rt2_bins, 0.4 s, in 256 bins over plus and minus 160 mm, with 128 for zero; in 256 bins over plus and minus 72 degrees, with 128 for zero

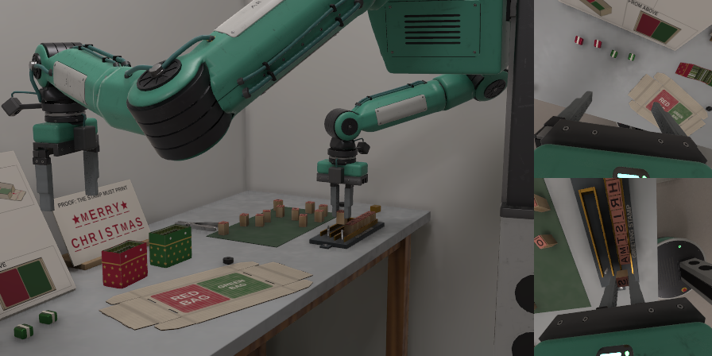R 318 -368 74, 0 0 -100, -99 14 0, 20. L 593 303 234, 0 0 -100, 0 -100 0, 110. Base. Camera -117 1284 486, 35 -92 -19, -94 -35 -1

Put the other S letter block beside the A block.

0 122 127 116 128 129 127 255 128 128 128 128 128 128 0 128 128 128
